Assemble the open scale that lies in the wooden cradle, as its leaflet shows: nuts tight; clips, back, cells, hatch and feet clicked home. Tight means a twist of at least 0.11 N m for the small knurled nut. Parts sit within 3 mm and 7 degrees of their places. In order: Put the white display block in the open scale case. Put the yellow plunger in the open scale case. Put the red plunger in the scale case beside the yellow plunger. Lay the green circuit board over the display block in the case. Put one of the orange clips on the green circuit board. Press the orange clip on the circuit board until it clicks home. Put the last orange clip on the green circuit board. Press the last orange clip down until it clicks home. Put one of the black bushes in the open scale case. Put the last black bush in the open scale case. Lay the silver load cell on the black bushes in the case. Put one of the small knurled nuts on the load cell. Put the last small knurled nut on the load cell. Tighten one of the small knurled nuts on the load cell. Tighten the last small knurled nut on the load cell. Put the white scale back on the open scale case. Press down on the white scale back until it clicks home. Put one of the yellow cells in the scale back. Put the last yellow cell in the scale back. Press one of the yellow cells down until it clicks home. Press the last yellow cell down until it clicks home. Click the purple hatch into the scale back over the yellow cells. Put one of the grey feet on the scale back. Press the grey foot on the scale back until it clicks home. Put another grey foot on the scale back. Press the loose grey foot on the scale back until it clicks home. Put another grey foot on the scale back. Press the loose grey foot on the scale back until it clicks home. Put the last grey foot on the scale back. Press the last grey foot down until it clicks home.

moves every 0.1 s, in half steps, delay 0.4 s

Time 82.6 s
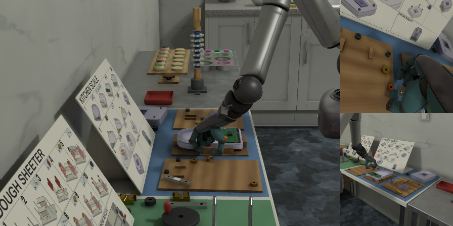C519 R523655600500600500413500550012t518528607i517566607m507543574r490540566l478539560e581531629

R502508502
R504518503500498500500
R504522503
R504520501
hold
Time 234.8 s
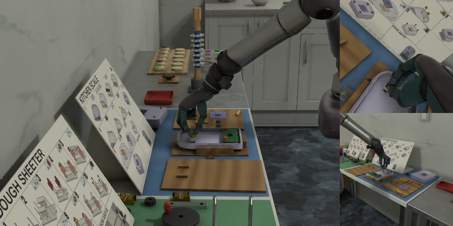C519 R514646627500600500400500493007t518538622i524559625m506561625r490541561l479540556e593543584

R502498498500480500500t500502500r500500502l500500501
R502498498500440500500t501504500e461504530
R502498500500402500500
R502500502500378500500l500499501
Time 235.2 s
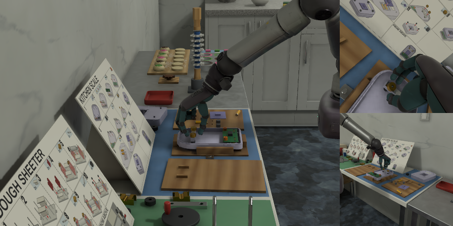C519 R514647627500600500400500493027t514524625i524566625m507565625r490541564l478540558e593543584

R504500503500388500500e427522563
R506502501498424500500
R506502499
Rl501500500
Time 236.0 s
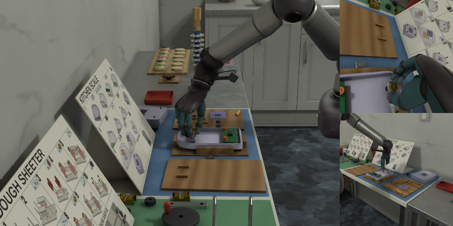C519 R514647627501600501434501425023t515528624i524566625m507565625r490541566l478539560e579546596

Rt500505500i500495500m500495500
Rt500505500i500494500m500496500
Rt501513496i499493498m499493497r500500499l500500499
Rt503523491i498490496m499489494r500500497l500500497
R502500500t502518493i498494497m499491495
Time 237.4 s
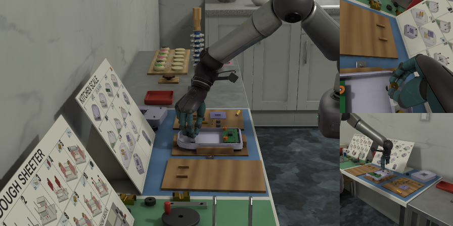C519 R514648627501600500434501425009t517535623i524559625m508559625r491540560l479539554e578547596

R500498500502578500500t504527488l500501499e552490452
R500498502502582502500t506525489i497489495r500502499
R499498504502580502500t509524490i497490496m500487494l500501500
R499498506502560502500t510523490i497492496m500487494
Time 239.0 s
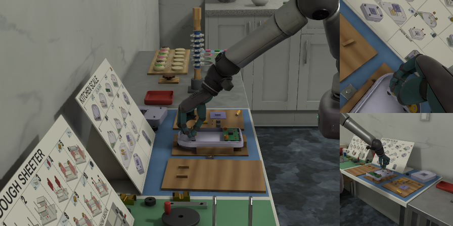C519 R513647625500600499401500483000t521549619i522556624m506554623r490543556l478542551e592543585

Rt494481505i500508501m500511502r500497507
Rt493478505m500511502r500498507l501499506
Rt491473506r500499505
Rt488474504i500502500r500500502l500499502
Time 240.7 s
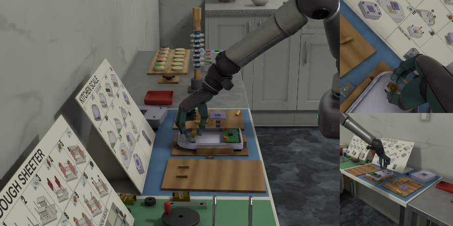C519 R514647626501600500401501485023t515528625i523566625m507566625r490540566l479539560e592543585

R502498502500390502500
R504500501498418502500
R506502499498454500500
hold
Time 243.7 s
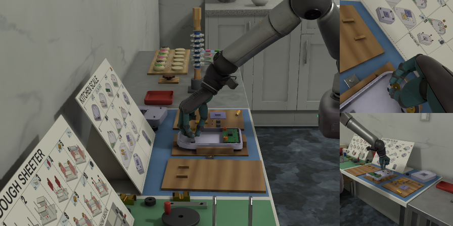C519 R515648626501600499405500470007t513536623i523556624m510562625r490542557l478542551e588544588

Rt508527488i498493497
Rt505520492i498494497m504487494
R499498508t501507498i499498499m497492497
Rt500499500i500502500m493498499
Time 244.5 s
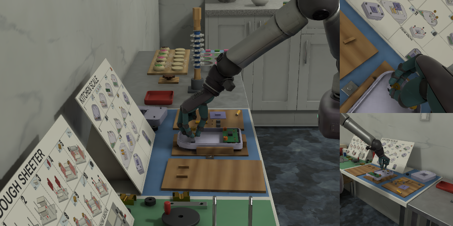C519 R514648625500600499401500483008t513535624i524554623m504562626r490543556l478542551e592544585

Rt501496501i500505502m504501501r500498507l500498505
Rm504500501r500500504
Rm503500500r500500504l500500502
R502496500m502500500r500500502l501500502
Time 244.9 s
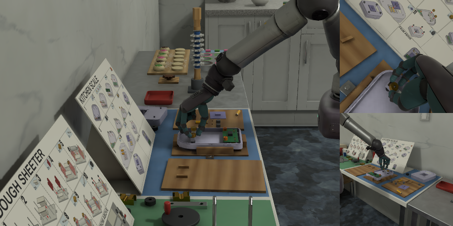C519 R514647627500600500401500484019t514530623i524563624m501565625r490542558l479540552e591544585

R502494500r500500502
R502492500r500500502l500500502
Rt501500500l500500502
Rr500499501
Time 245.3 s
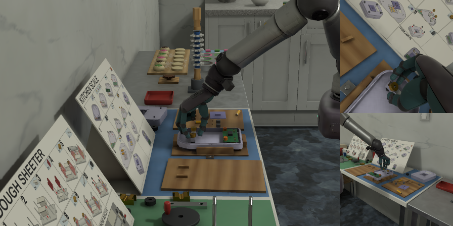C519 R514648627501600500401501484023t514527624i524566626m505566626r490541563l478539557e591544585

hold
hold
R504488503t500488500i500512500m500512500
R501476504t500476500i500524500m500524500
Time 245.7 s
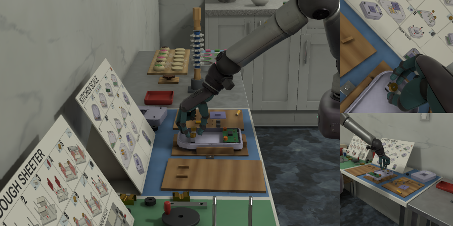C519 R514647626500600500401501483023t515527624i524566626m506565625r490540566l479539559e592543585

R498472510500502500500t500470500i500530500m500531500
R493476521t500478500
R483482542500506500500
R472486564500510500500e462512520
R462490587500514500500e447522528
R456494600500516500500e435528536
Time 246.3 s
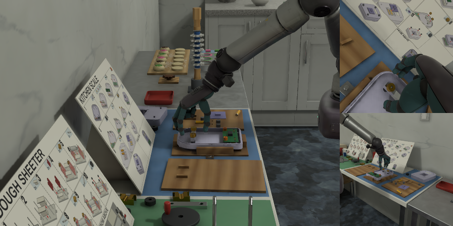C519 R514644627500600500401500484068t515506625i524589626m506589626r490540566l479539560e593541586

R452498608500518500500e432530544
R452498612500518500500e431534550
R452498612500518502500
R452498612500518502500
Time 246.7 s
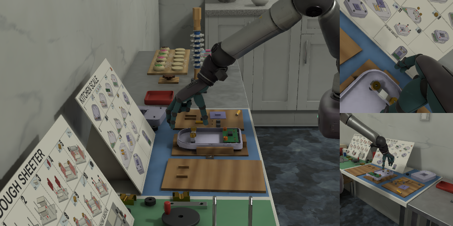C519 R510642636501600500401501488090t515494625i524599626m506599626r490540566l479539560e588543589

R452498612500518502500
R450498611502518500500
R450498613502518500500
R450500611502518500500
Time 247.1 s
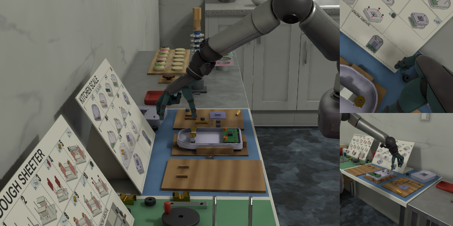C519 R501641654501600500400501499090t515494625i524599626m506599626r490540566l479539560e577548598

R452504612500518502500
R455510606500516502500
R461522591500514502500
R471532570500510502500
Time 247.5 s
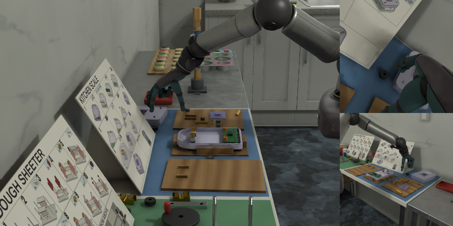C519 R493642673501600500400501509090t515494625i524599626m506599626r490540566l479539560e567554608

R481538544
R492536523500504502500
R499524508
hold
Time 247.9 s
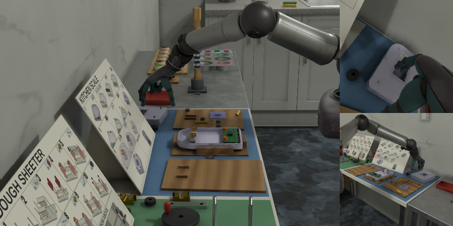C519 R485643690501600500402501518090t515494625i524599626m506599626r490540566l479539560e559562621

R502502500502500500500
R502500500
Re497510495
hold
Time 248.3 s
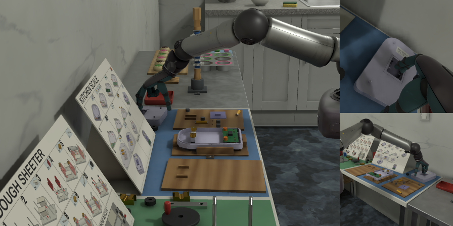C519 R482649696501600499402501521090t515494625i524599626m506599626r490540566l479539560e556567626

hold
hold
R504508503
R504518503
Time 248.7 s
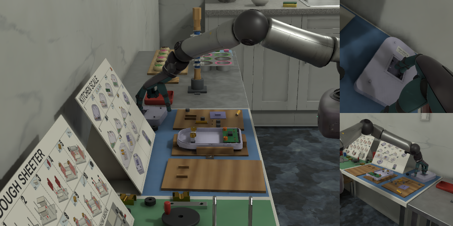C519 R482650696501600500402500521090t515494625i524599626m506599626r490540566l479539560e556567625

R502522502
R502518500
hold
hold
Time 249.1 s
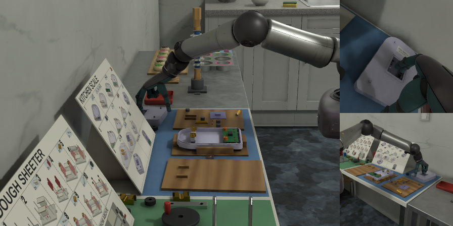C519 R482650696500600500402500521090t515494625i524599626m506599626r490540566l479539560e556568625

R502502500
hold
Rm501499500
hold
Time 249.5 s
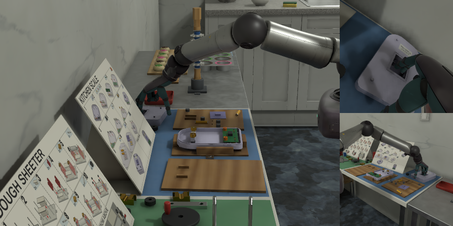C519 R482653696500600500402500521090t515494625i524599626m506600626r490540566l479539560e555569625

Rt500504500i500496500m500495500
hold
Rt500504500m500496500
Rt500504500i500497500m500495500
Rt500504500m500495500
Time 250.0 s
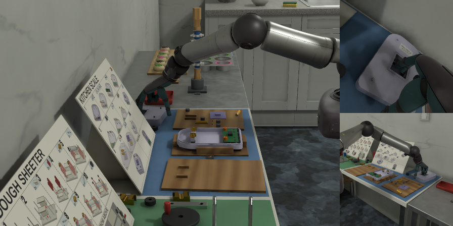C519 R482654696500600500402500521089t515494625i524598626m507599626r490540566l479539560e555570625

Rt500504500i500497500m500495500
Rt500503500i500497500m500495500
Rt500503500i500497500m500495500
Rt500503500i500497500m500495500
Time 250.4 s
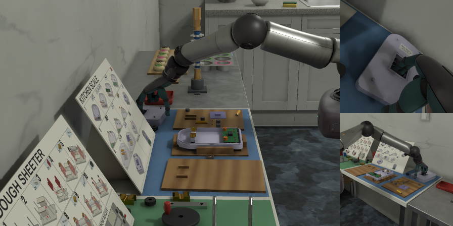C519 R482654696501600500402500521077t515500625i524593626m506592626r490540566l479539560e555570625

Rt500503500i500497500m500495500
Rt500503500i500497500m500495500
Rt500499500i500497500m500500499
Ri500497500
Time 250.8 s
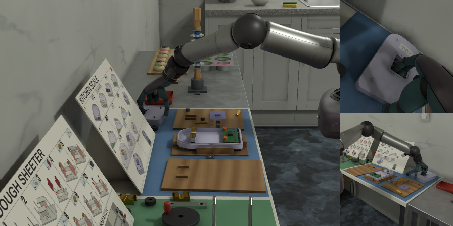C519 R482654696500600500402500521069t515504625i524590626m506587626r490540566l479539560e555570625

Ri500496500
hold
Rt500499500i500501500m500500501
Rt500507500i499498499m500497500l500500499
Rt500515499i499494499m500493499r500500497l501500498
Rt501521498i499491499m500490498l501500497
Rt501519499i500491500r500500497
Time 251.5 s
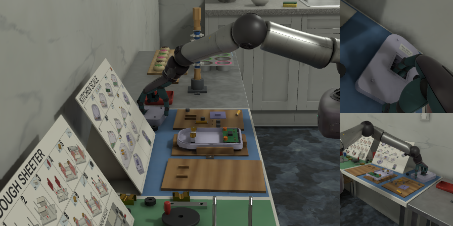C519 R482654696501600500402500521064t515505625i524584626m507584625r490540566l479539559e555570625

R502498500500500502500t501521498i500488499m499488498r500500497l501500497
Rr500500497
Ri499488499r500500497l500501498
Rr500500497l500500498
hold
Rr500501498l500501498
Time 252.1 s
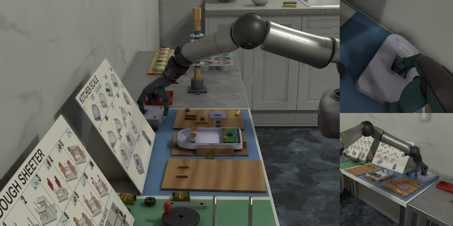C519 R482654696500600500402500521061t515507624i524583625m507583625r490540562l479539556e555570625

R504494503
R504490503
R504478503r499501499l500501499
R502462500
R502444500
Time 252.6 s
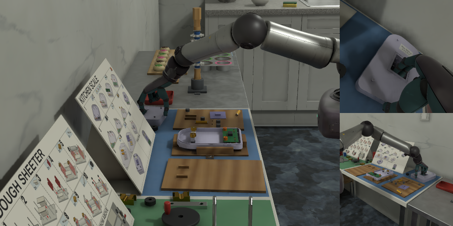C519 R482654696500600500402500521061t515507624i524583625m506583625r491540558l479539553e555569625

R502428500r500501499l500501499
R514426498
R532432491
R558448481500498500500
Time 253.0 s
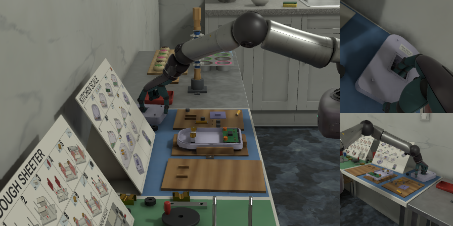C519 R482651696500600500402500521061t515507624i524583625m506583625r490541557l478541551e556568625

R585464473500496500500
R605478466e544442454
R617488462498496500500e548442455
R620494458498496500500
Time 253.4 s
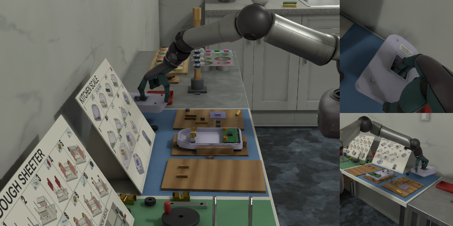C519 R484640695500600500402500521061t515507624i524583625m506583625r490542556l478542551e559562623

R621498454498494500500
R619500450
R616500446500494498500e561450459
R611500437500494498500e566452454
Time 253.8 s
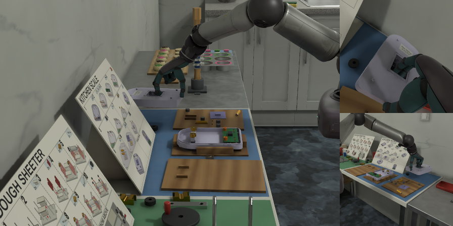C519 R499635690500600500402500520061t515507624i524583625m506583625r490542556l478542550e566552616

R605500428500494498500e573454451
R594500416500494500500e581454450
R584500406500494500500e589458447
R569500398498494500500e596464444
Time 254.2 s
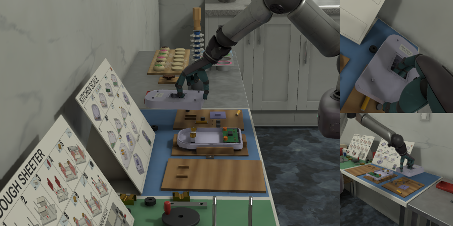C519 R518635682500600500401500517061t515507624i524583625m506583625r490542556l478542550e576542609

R554500389498494498500e600472443
R537500382498494498500
R523500378500494500500
R516504385500494500500
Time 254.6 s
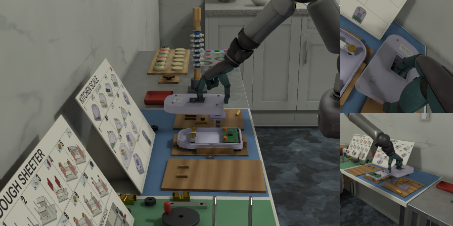C519 R534635668500600500401500513061t515507624i524583625m506583625r490542556l478542550e589534600

R510510396500494500500e574502457
R509518420e545512461
R506528448
R504534472
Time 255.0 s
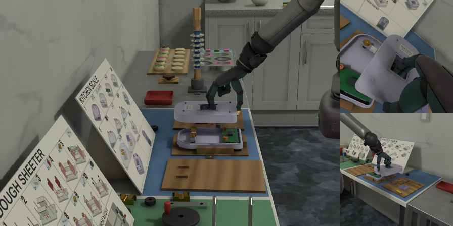C519 R541635649501600500400500510061t515507624i524583625m506583625r490542556l478542550e606530591

R502538488
R501532496
Rt500522498m500489498r500501500
hold
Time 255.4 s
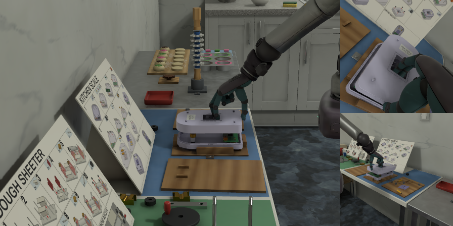C519 R543638634501600500400501508061t515507624i524583625m506583625r490542556l478542550e615531584

hold
hold
R504498501500500502500
R506500499499500504500
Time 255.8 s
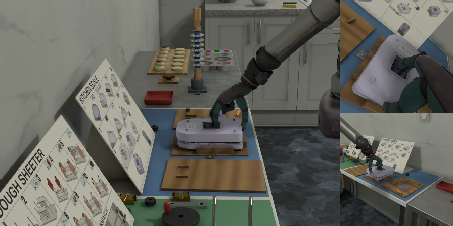C519 R543644632501600500400501507061t515507624i524583625m506583625r490542556l478542550e611535581

hold
R506502501
R502504500
R502506502
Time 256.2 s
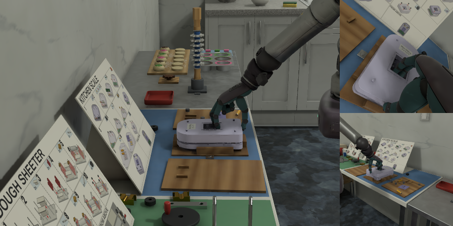C519 R543644632500600500400500507061t514507624i524583625m506583625r490543556l478542550e611536580

R502506500
R502504502
hold
hold
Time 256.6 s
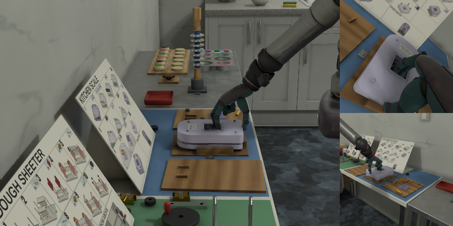C519 R543645632499600500400499507061t514507624i524583625m506583625r490543556l478542550e611536579

R502500500
hold
hold
hold
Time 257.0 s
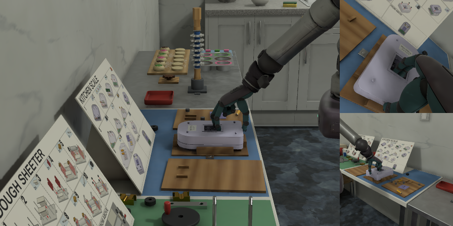C519 R543646632499600500400499507061t514507624i524583625m506583625r490543556l478542550e610538579

Rt501511500i499494500m500494500
Rt501500500i500499500m500499500
Rt500498500i500502500m500502500
Rt500496500i500504500m500504500
Rt500491500i500512500m500512500r500499502l500499501
Rt500489500i500513500m500513500r500500504l501498505
Rt500494500i500509500m500509500r500499504l500499504
Rt500499500i500503500m500503500r500497504l500500504
R502498502r500498504l500499504
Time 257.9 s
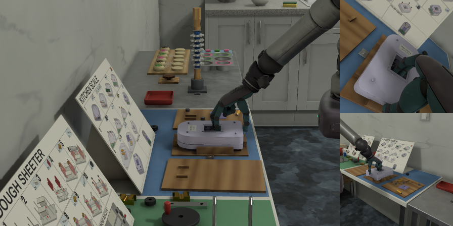C519 R543646632499600500400499507068t514503624i523586625m506587625r490543556l478542550e610538579

R502496502i500499500r500499505
R500496502l501499503
R498498502500498500500
R496498501
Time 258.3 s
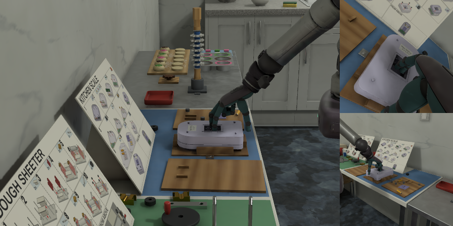C519 R543646632499600500400499507087t514495624i524598625m506598625r490540561l478541556e610538579

R496500501500498498500
R496502501
R498506502
R500510502
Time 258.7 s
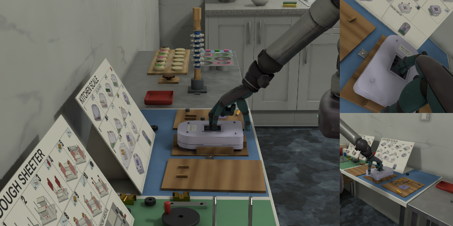C519 R543645632499600500400499507086t514496624i524597626m506598625r490540566l479539559e610537579

R502514500
R502518500
R504524501
R504530501e476530484
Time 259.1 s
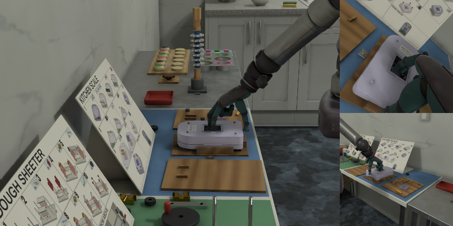C519 R542646632500600500400500506086t514496624i524597626m507598625r490540566l479539559e609538579

R504534501e474532484
R504536501e474530488
Rm500501503
R504522501
